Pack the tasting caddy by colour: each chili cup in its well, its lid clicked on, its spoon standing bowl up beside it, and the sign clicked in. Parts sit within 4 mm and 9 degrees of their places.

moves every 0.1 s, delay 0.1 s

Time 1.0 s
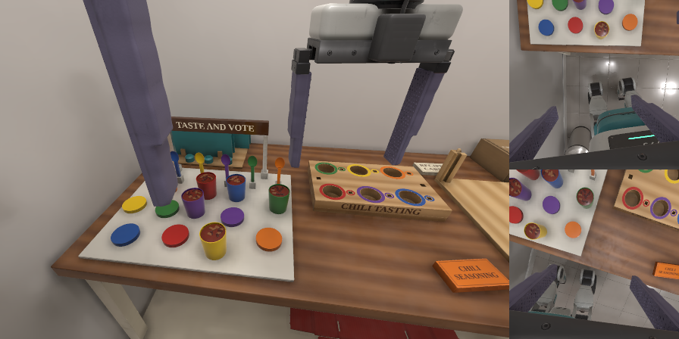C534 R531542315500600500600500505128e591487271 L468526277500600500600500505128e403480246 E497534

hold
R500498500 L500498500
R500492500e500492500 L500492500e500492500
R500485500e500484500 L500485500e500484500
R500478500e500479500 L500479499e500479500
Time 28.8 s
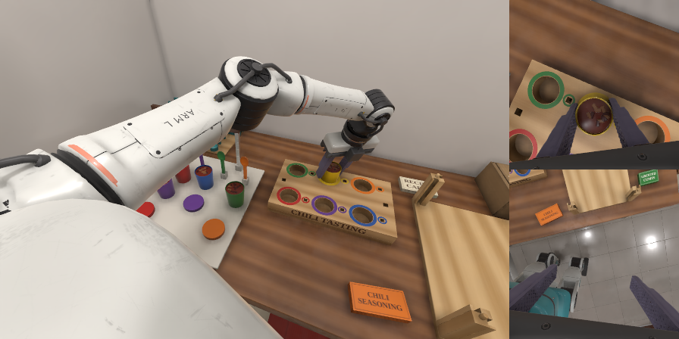C543 R585538228500600500574500433128e601495158 L558621375492596527598502521053e496536329 E543542

L500503500500500500497
L500503500500500500497
L500503500500500500497
L500503500500500500497
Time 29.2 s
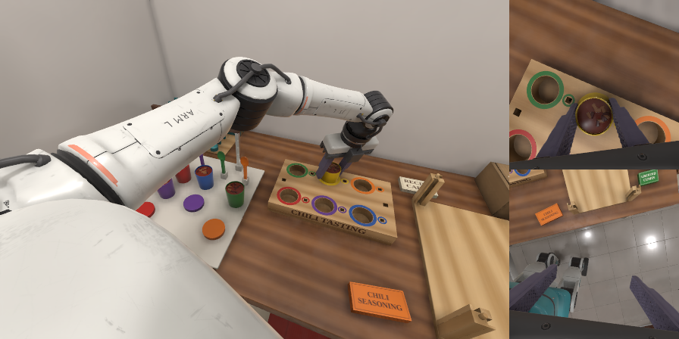C543 R585538228500600500574500433128e601495158 L558621375493596527598501521053e496536329 E543542

L500503500500500501497
L500503500500500501497
L500503500499500500515
L500503500499500500500
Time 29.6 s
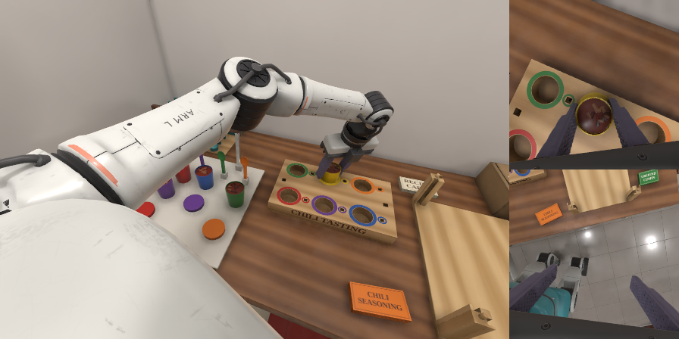C543 R585538228500600500574500433128e601495158 L558621375493596527598502521053e496536329 E543542

hold
hold
hold
L500503500
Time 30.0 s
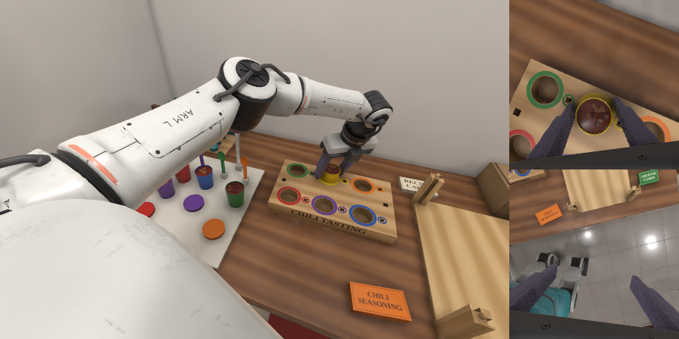C543 R585538228500600500574500433128e601495158 L558621375493596527598501521067e496536329 E543542

hold
L500503500500500501500
hold
L499502500
L499493500
L498482499
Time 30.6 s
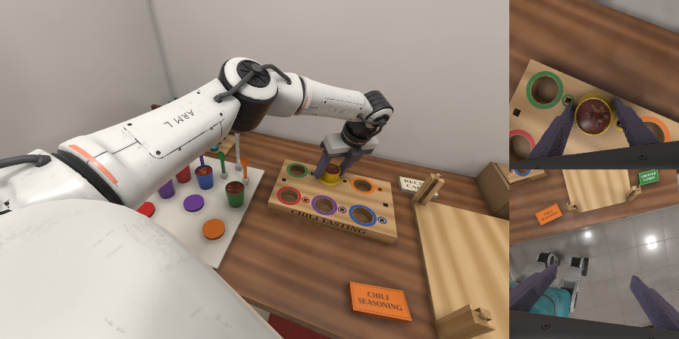C543 R585538228500600500574500433128e601495158 L558621375493596527598501521068e496536329 E543542

L494467494499499500500
L487461486497497499500
L476471476496496499500
L465487468495496499500
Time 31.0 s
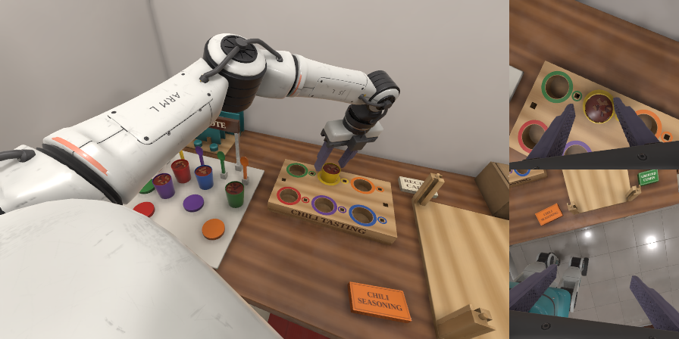C543 R585538228500600500574500433128e601495158 L555609372493597525597501523068e490527332 E543542

L456497469494495499500e453483515
L452500473494494499500e450487512
L449501478493494498500e448492510
L448501482493494498500
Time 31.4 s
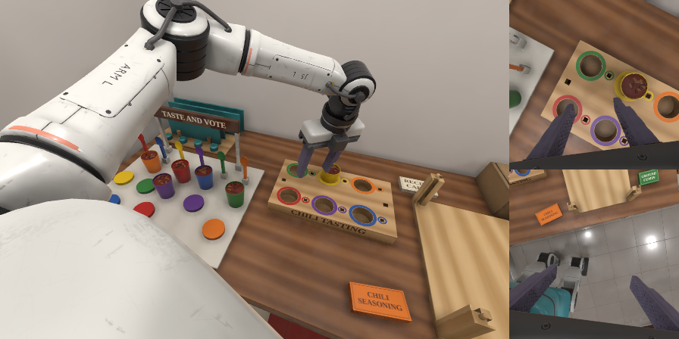C543 R585538228500600500574500433128e601495158 L538605360494598518596500529068e470519338 E543542

L447501484493494498500
L447501486493494499500
L447501490494494499500
L446501495495495498500
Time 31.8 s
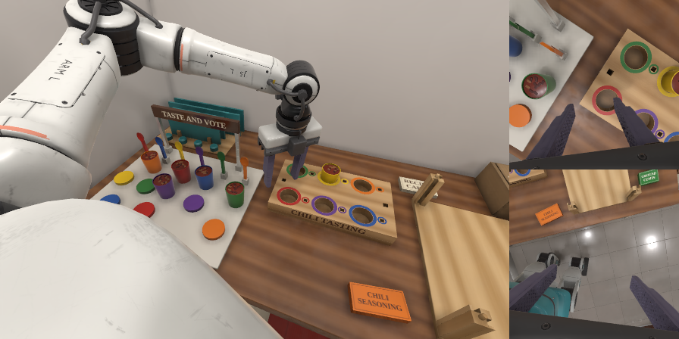C543 R585539228500600500574500433128e601495158 L515605352497600509593500537068e445520340 E543542

L447501502495495498500
L451501508495496499500
L464504508497497500500
L479506505
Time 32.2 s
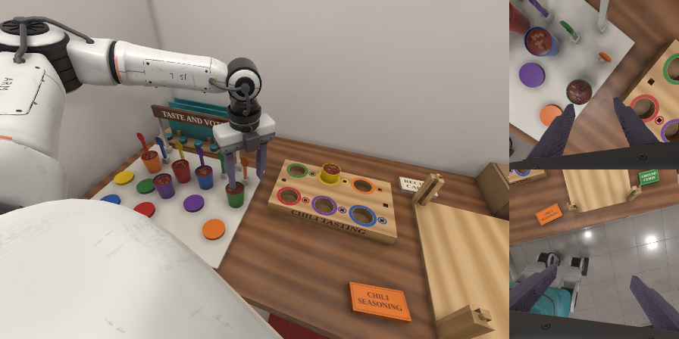C543 R585538228500600500574500433128e601495158 L490606353500600501590499545068e417528333 E543542

L490504503499500501500
hold
hold
hold
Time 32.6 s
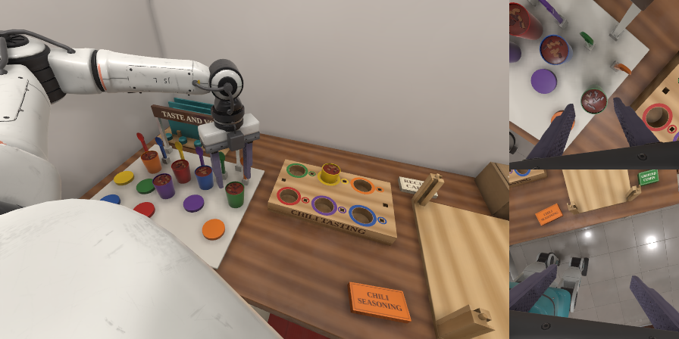C543 R585539228500600500574500433128e601495158 L486607354500600500589500545068e415529332 E543542

L500506500
L500513500
L499518500
L500521500
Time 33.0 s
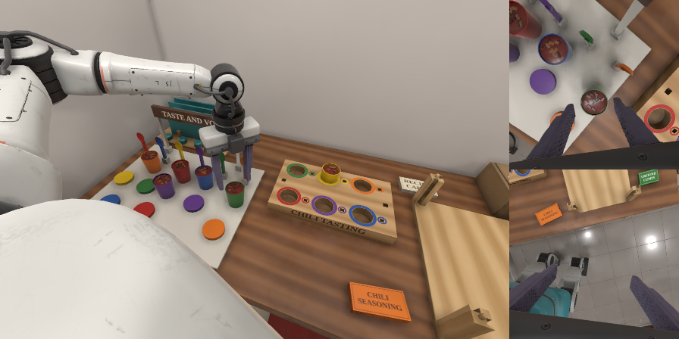C543 R585538228500600500574500433128e601495158 L486611354500600500589501545068e416530333 E543542

L500519500
L500516500
L500510500
L500505500
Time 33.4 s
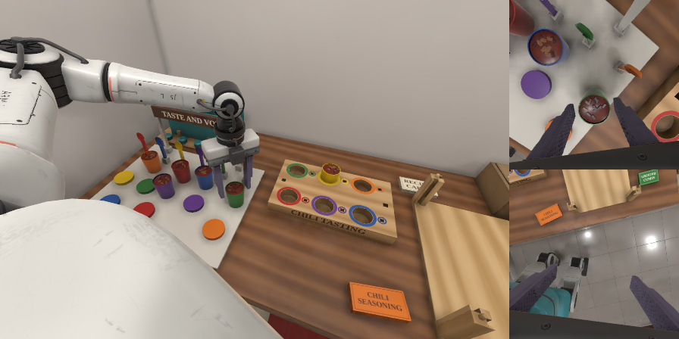C543 R585538228500600500574500433128e601495158 L486618354500600500589501545068e417531333 E543542

L500502500
L500501500
hold
L500500500500500500483
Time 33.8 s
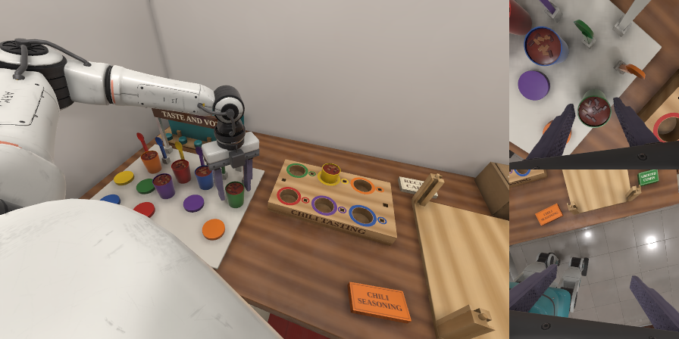C543 R585538228500600500574500433128e601495158 L486620354500600500589500545068e417531333 E543542

hold
hold
hold
L500501500
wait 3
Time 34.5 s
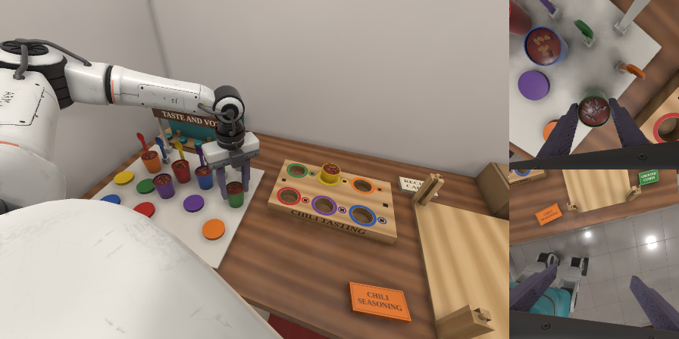C543 R585539228500600500574500433128e601495158 L486620354500600500589500545053e417531334 E543542

L500492500500500500497
L501481500
L503466500500500499497
L506456499500499499497
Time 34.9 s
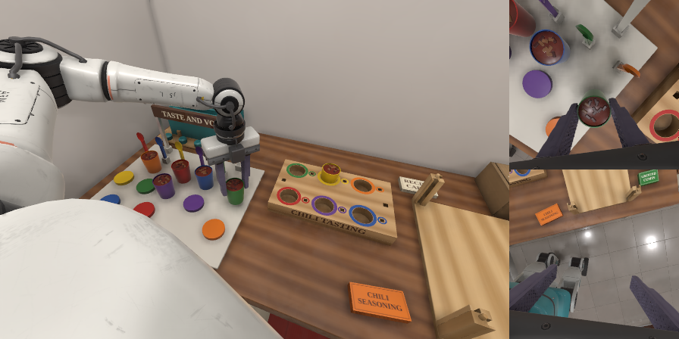C543 R585538228500600500574500433128e601495158 L487614354500600500589500545053e417531333 E543542

L516457497500500500497
L527465496500500501497
L539480499500500501497
L547493505500500500497e545483513
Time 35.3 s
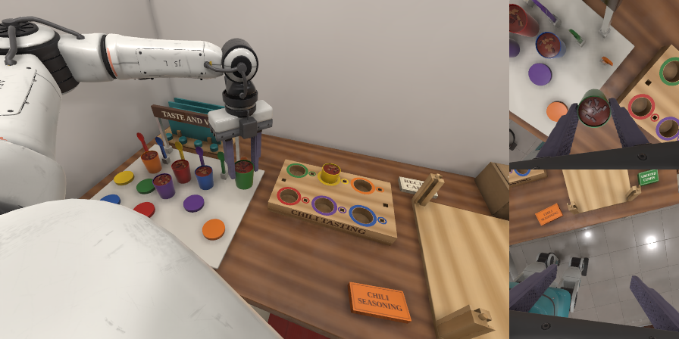C543 R585538228500600500574500433128e601495158 L495597353500600500589500545053e421526334 E543542

L548500512500500500497e549487511
L546500519500500500497e549491508
L545500523500500499497
L543500527501500499497
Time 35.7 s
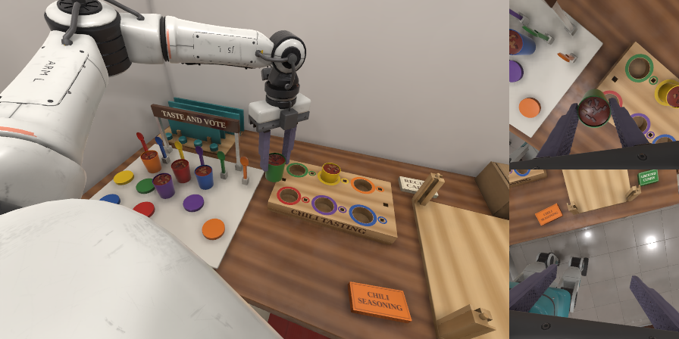C543 R585538228500600500574500433128e601495158 L516596359499600499589501545053e442520339 E543542

L538500532501500499497
L533502537501500500497
L524511538501500500497
L515520534501500499497
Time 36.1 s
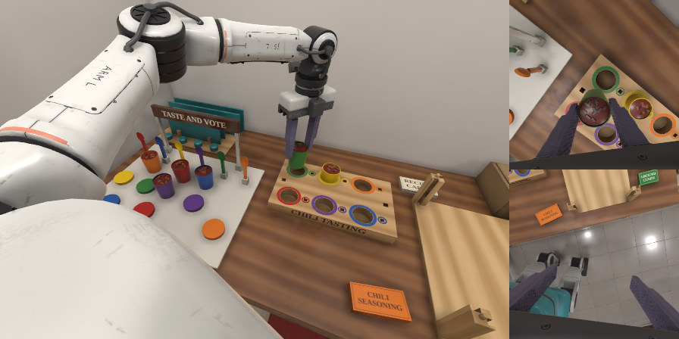C543 R585538228500600500574500433128e601495158 L532597373499600499589501545053e464522340 E543542

L507523521
L502520509
L499512503501500500497
L498504501500500500497
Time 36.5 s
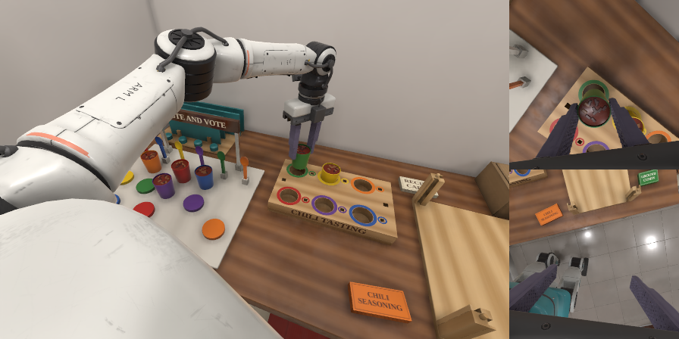C543 R585538228500600500574500433128e601495158 L535606381500600500589500545053e474529339 E543542

L499500501500500500497
hold
L500500500
L499505501
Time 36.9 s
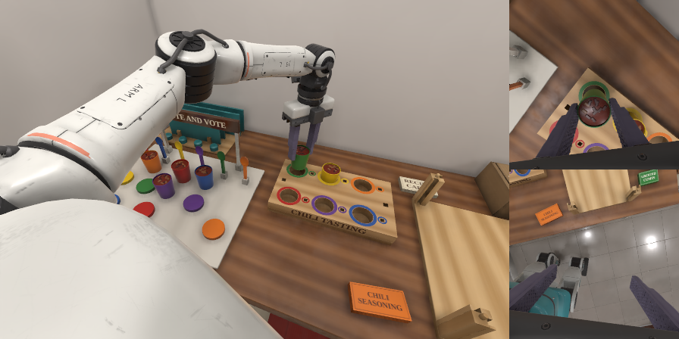C543 R585538228500600500574500433128e601495158 L535607381500600500589500545053e474530339 E543542

L499511502
L499515501
L500517500
L500516500
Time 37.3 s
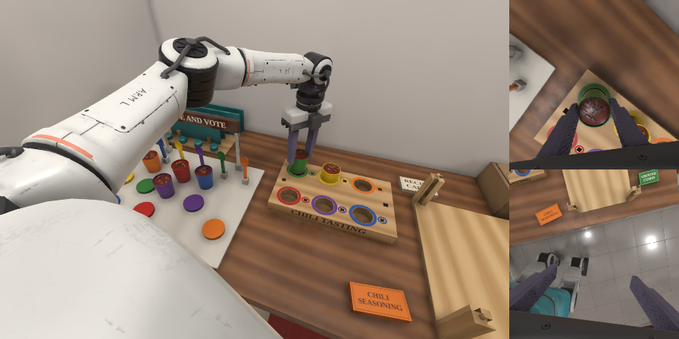C543 R585538228500600500574500433128e601495158 L535612381500600499589501545053e474532339 E543542

L500513500
L500510500
L500507500
hold
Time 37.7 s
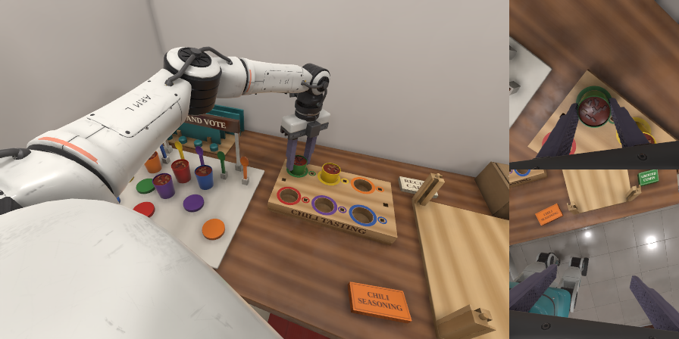C543 R585538228500600500574500433128e601495158 L535618381500600500589500545053e475535339 E543542

L500501500
hold
hold
L500501500500500500515
hold
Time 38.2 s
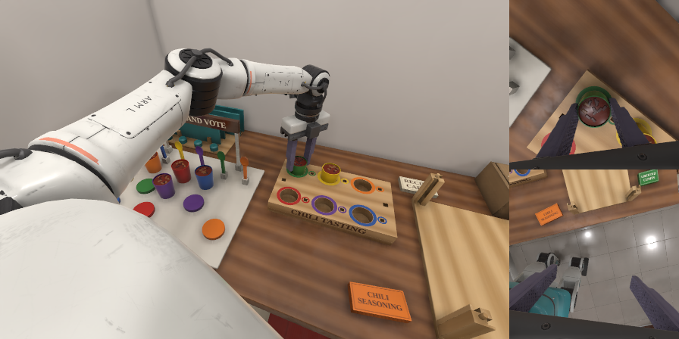C543 R585538228500600500574500433128e601495158 L535618381500600500589500545053e475535339 E543542

hold
hold
hold
hold
L500490500
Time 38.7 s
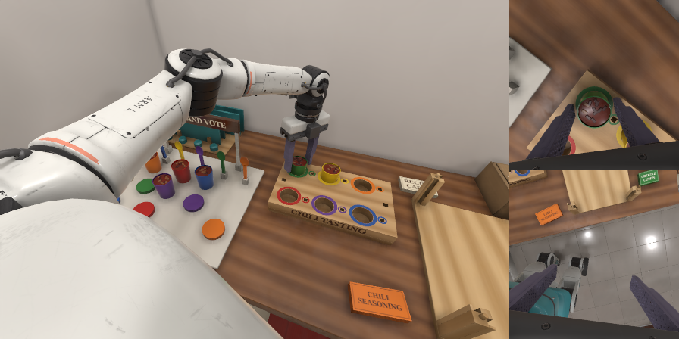C543 R585538228500600500574500433128e601495158 L535618381500600500589501546068e475535339 E543542

L499479500
L498465498500502500500
L494457495500503500500e487473500
L483461486500504500500e471473503
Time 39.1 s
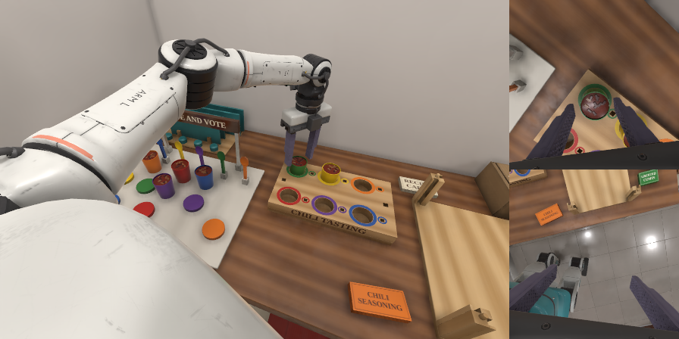C543 R585538228500600500574500433128e601495158 L534609381500600500590500544068e473531339 E543542

L471472478500506500500e455478504
L460485476500507500500
L453496478499507500500
L450500483499507501500
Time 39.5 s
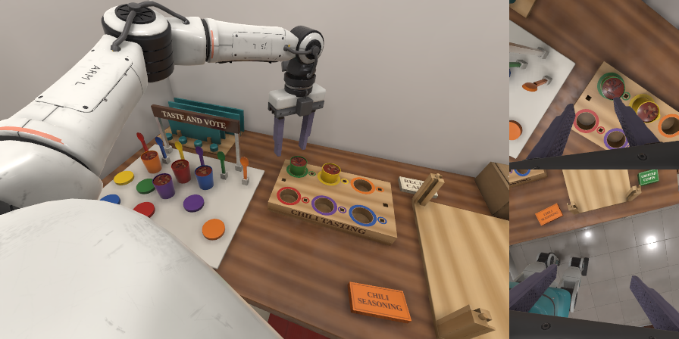C543 R585538228500600500574500433128e601495158 L523597373500600501593499537068e455521340 E543542

L448501487499507501500
L448501490499507501500
L447501493499507500500
L447500496499508500500
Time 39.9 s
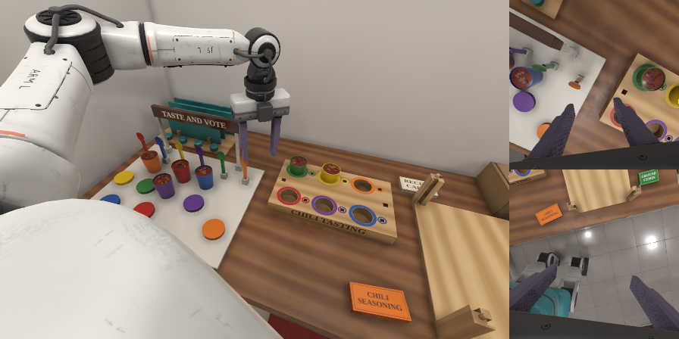C543 R585538228500600500574500433128e601495158 L498596366500600501597500525068e425525336 E543542

L447500499500508501500
L448500504500507501500
L450502509499506501500
L455511513499505501500
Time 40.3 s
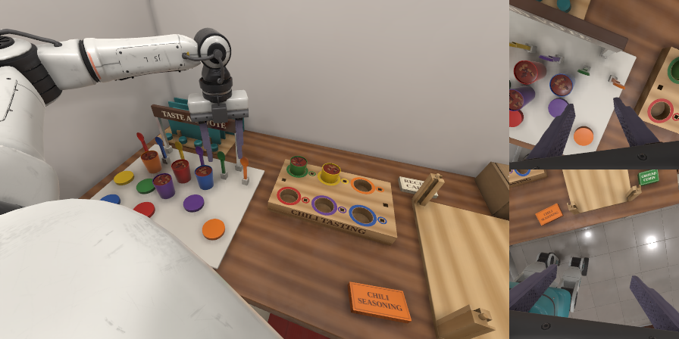C543 R585538228500600500574500433128e601495158 L477596366501600501599499515068e411530330 E543542

L463521515500505501500
L478524510
L492521504
L499512501500501500500
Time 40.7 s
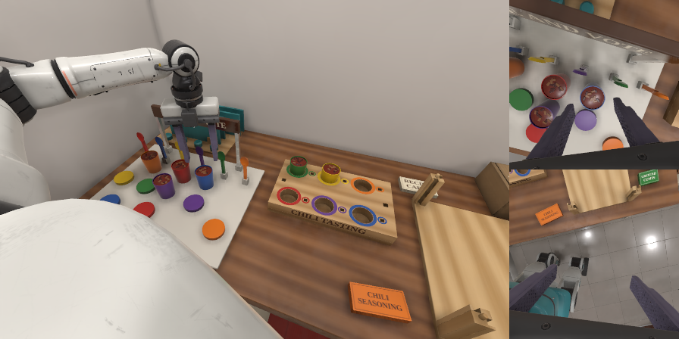C543 R585538228500600500574500433128e601495158 L462604372500600500600500509068e403536324 E543542

L500504500
hold
L500500500
L500501500
L500506500
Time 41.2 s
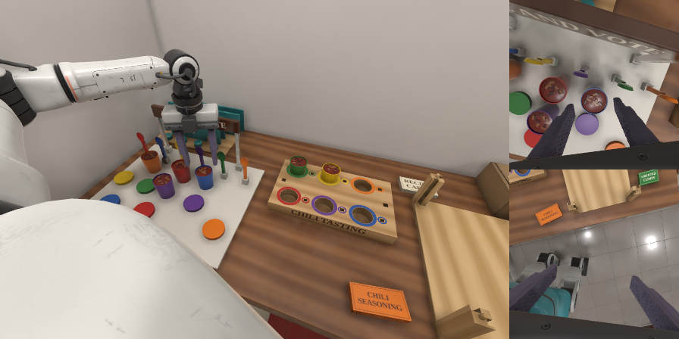C543 R585538228500600500574500433128e601495158 L461607372500600500600500508068e403536324 E543542

L500512499
L500517499
L501521500
L500519500
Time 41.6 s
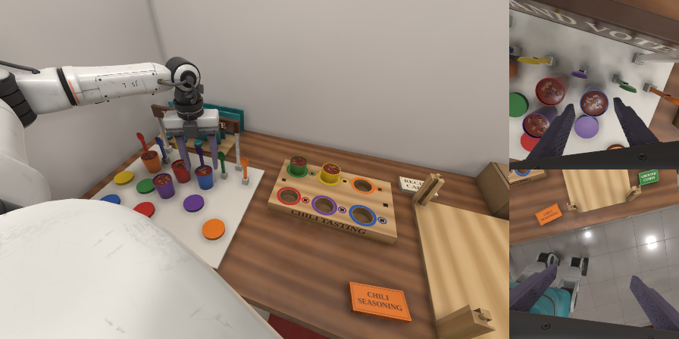C543 R585538228500600500574500433128e601495158 L461613372500600500600500508068e404537325 E543542

L500516500
L500510500
L500505500
L500502500
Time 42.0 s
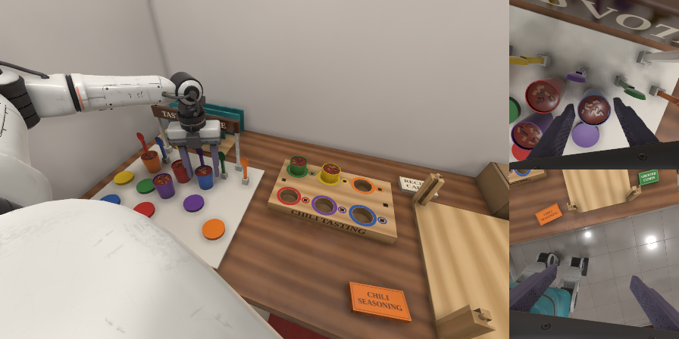C543 R585538228500600500574500433128e601495158 L461619372500600500600500508068e404537325 E543542

hold
hold
L500500500500500500483
hold
hold
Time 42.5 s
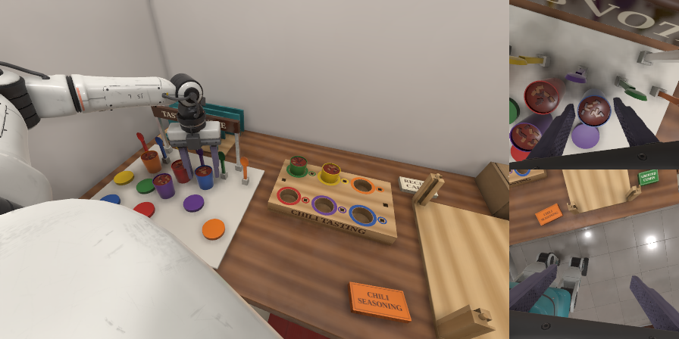C543 R585538228500600500574500433128e601495158 L461619372500600500600500508068e404537325 E543542

hold
hold
hold
L500490500500500500497
L501478499500500500497
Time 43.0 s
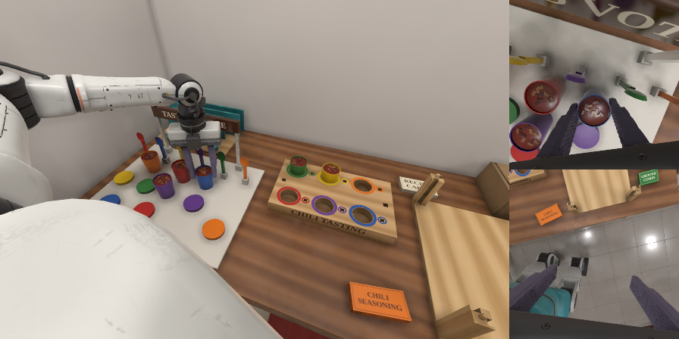C543 R585538228500600500574500433128e601495158 L461619371500600500600500508053e404537325 E543542

L505464497500500500497
L509455493500500500497
Re500500501 L519458485500500500497e505489503
L530468476500500500497
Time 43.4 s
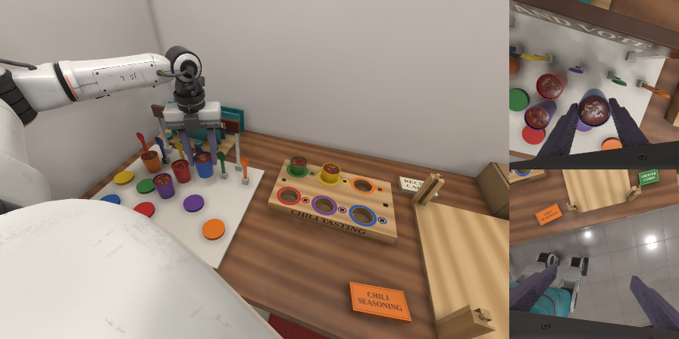C543 R585538228500600500574500433128e601495158 L466601368501600500600499508053e404534325 E543542

L538482472500500501497
L543495470499500501497
L547500473500500500497
L549500476500500499497
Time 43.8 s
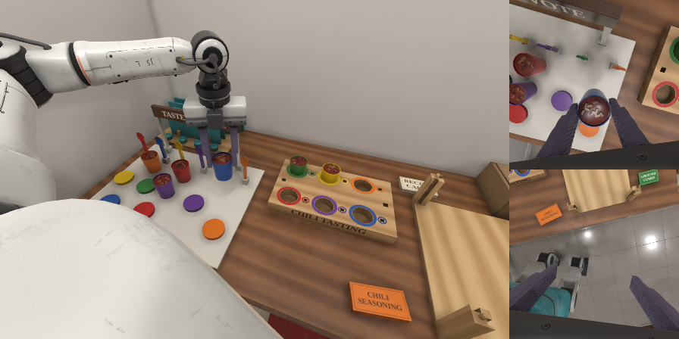C543 R585538228500600500574500433128e601495158 L482596357499600500600501508053e410530329 E543542

L551500479499500499497e539482516
L551500481499500499497
L551499482500500499497
L552500482500500499497
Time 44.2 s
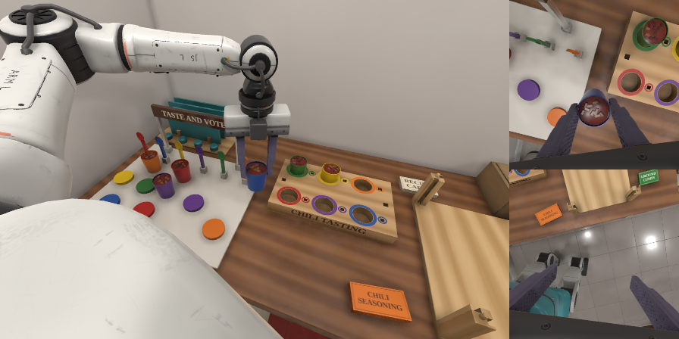C543 R585538228500600500574500433128e601495158 L504596348500600500600500508053e428522336 E543542

L552499484500500499497
L552499485500500500497e551490503
L553500486500500499497e552491499
L553500487500500499497
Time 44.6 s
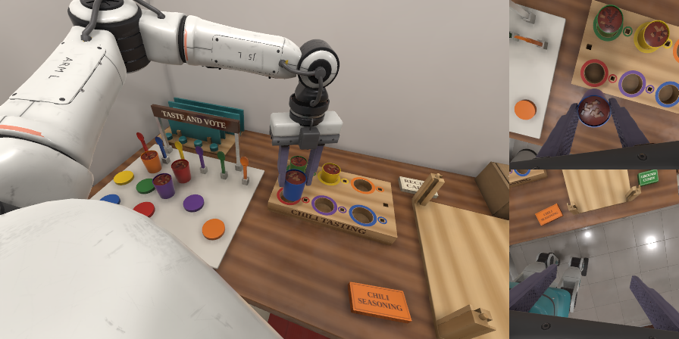C543 R585538228500600500574500433128e601495158 L527596341499600500600501508053e450518340 E543542

L552500489500500499497
L553499491500500499497
L554500495500500499497
L554501499501500499497
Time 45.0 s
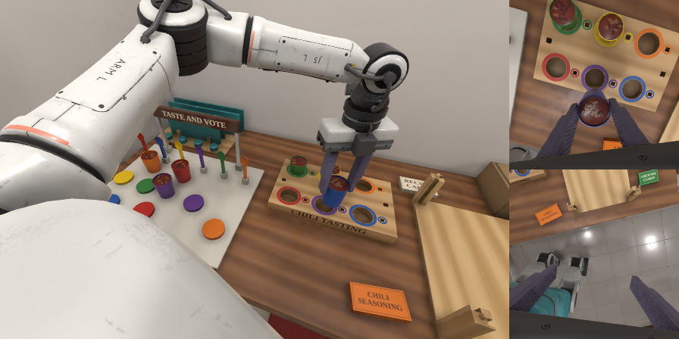C543 R585538228500600500574500433128e601495158 L551596336500600499600500508053e474518337 E543542

L550509502501500499497
L544518503501500499497
L527523503501500499497
L510521503501501499497
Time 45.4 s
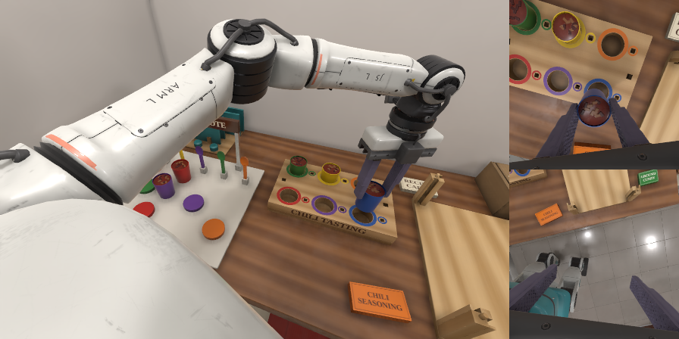C543 R585538228500600500574500433128e601495158 L571602336500600500600500508053e495524328 E543542

L501512503500501499497
L500504502500500500497
L500500501501499500497
hold
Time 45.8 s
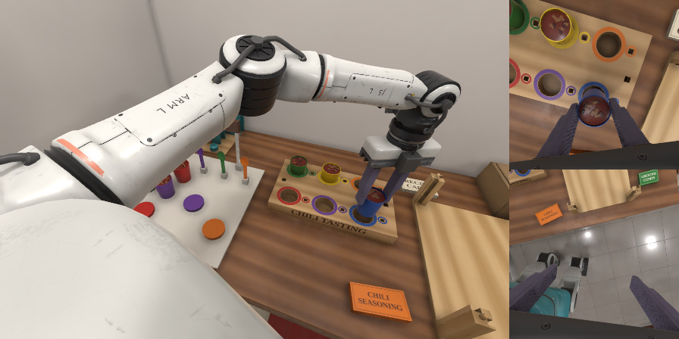C543 R585538228500600500574500433128e601495158 L573607337500600500600500508053e499528326 E543542

hold
L500499501500501500497
L500499501500501500497
L500503500499500500497
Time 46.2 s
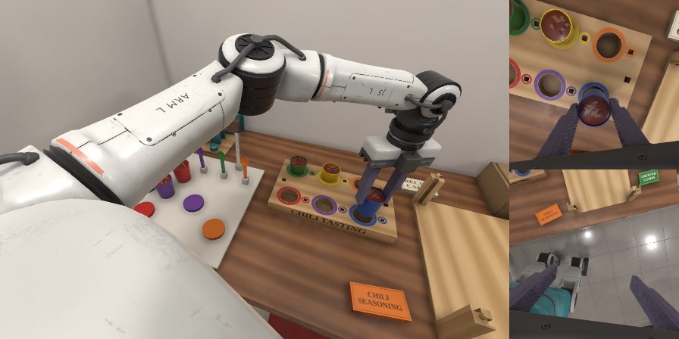C543 R585538228500600500574500433128e601495158 L572606337500600500600500507053e499528326 E543542

L499508499
L499513499
L500517500
L500517500
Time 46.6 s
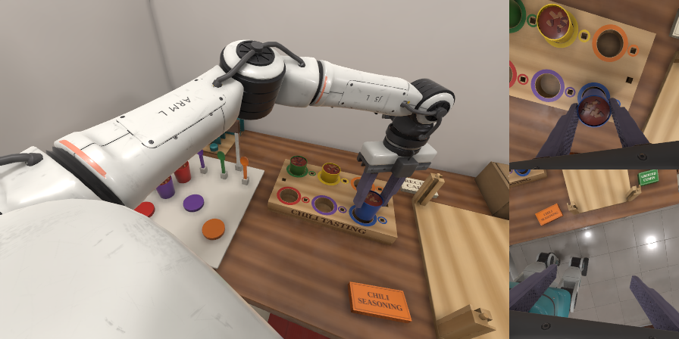C543 R585538228500600500574500433128e601495158 L572611337500600500600500508053e499530327 E543542

L500515500
L500512500501500500497
L500509500501500500497
L500505500
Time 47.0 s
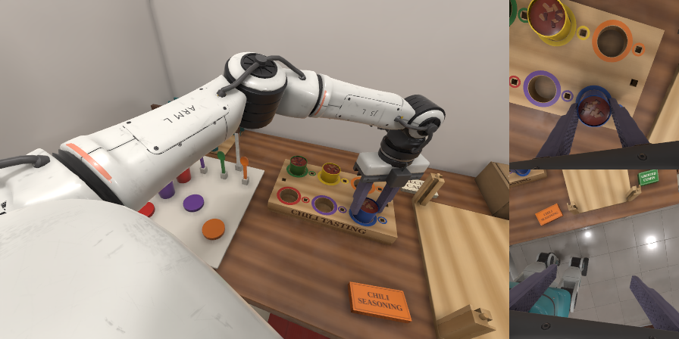C543 R585538228500600500574500433128e601495158 L572617337500600500600500508053e499534327 E543542

L500502500500500500497
hold
hold
L500501500499500500497
L500501500499500500497
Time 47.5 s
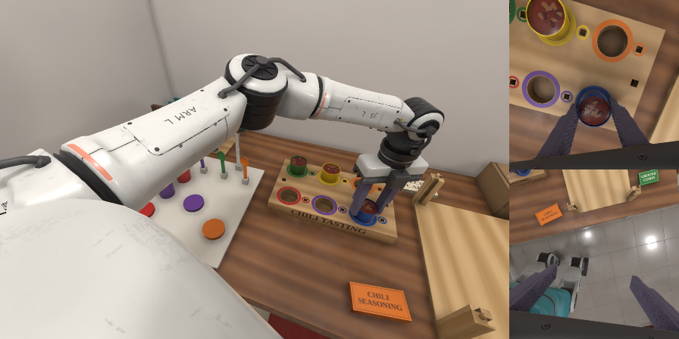C543 R585538228500600500574500433128e601495158 L572618337500600500600500508053e500534327 E543542

L500501500500500500500
hold
hold
L500501500500500500515
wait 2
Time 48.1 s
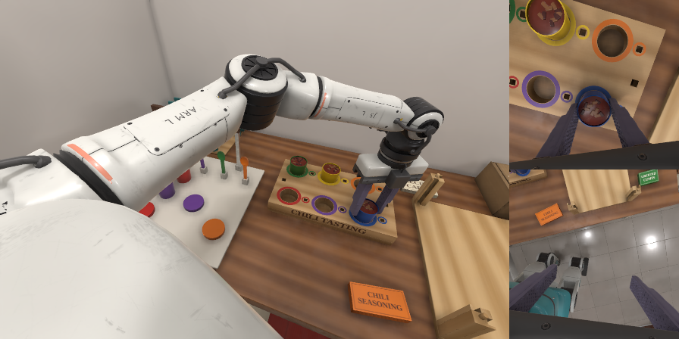C543 R585538228500600500574500433128e601495158 L572618337500600500600500508053e500534327 E543542

hold
hold
L500500500
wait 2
L500490500
